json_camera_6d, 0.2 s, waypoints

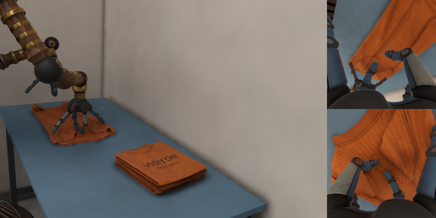R -463 110 1767, -7 95 29, -65 -27 71, 30, tips 0 -25 179, 146 0 157, 0 24 178, -146 0 158. L -643 -95 1882, -1 98 18, -47 -16 87, 35, tips 0 27 179, 146 0 158, 0 -28 179, -146 0 157. Base. Camera 1489, 7 -95 -30
{"right": {"position": [-0.463, 0.110, 1.767], "rotation": [-0.756, 0.138, -0.640, -0.650, -0.268, 0.711], "gripper": 0.030, "thumb": [0.000, -0.025, 0.179], "index": [0.146, 0.000, 0.157], "middle": [0.000, 0.024, 0.178], "ring": [-0.146, 0.000, 0.158]}, "left": {"position": [-0.643, -0.095, 1.882], "rotation": [-0.885, 0.074, -0.461, -0.466, -0.165, 0.869], "gripper": 0.035, "thumb": [0.000, 0.027, 0.179], "index": [0.146, 0.000, 0.158], "middle": [0.000, -0.028, 0.179], "ring": [-0.146, 0.000, 0.157]}, "base": [0.000, 0.000, 0.000]}

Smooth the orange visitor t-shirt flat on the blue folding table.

{"right": {"position": [-0.462, 0.112, 1.767], "rotation": [-0.756, 0.138, -0.640, -0.650, -0.268, 0.711], "gripper": 0.030, "thumb": [0.000, -0.025, 0.179], "index": [0.146, 0.000, 0.157], "middle": [0.000, 0.025, 0.179], "ring": [-0.146, 0.000, 0.157]}, "left": {"position": [-0.643, -0.095, 1.881], "rotation": [-0.885, 0.074, -0.461, -0.466, -0.165, 0.869], "gripper": 0.035, "thumb": [0.000, 0.027, 0.179], "index": [0.146, 0.000, 0.158], "middle": [0.000, -0.028, 0.179], "ring": [-0.145, 0.000, 0.158]}, "base": [0.000, 0.000, 0.000]}
